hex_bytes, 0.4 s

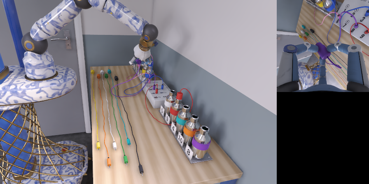R 17 319 968, -16 75 64, 18 66 -73, 26, tips 0 -22 131, 19 9 131, -18 9 131. Base. Camera 559, 3 47 88, 100 -6 0

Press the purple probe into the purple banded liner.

80D847786800800800EAB8007F3808800800800800800800800800800
